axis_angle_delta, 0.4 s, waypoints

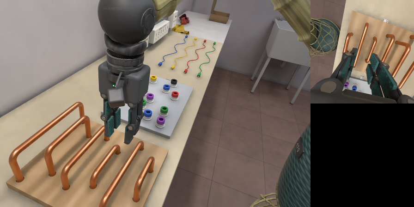R 593 227 169, 0 0 -100, 100 9 0, 33. Camera 415 516 479, 29 -76 -58, -89 -43 12

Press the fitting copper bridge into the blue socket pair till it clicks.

position: 0.1 0.0 -1.5; rotation: 0.09 -0.25 -0.96 1.1
